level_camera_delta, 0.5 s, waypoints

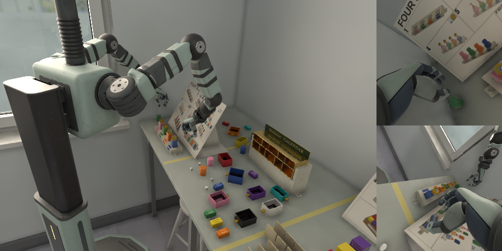R 16 591 1040, 0 100 0, -69 0 72, 17, tips 14 18 91, 15 58 91, 5 36 63, -9 34 55. L -146 584 1399, 0 100 -1, -91 0 -42, 22, tips 12 -22 104, 20 -57 106, 5 -57 105, -8 -33 56. Base. Camera 708, 1 46 89, 100 -2 0

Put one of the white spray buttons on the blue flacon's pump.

R551532427499533500496t500504500i500498499m500501500r501500500 L500500500500500500499t500500500i500500500m500500500r500500500 B500500500
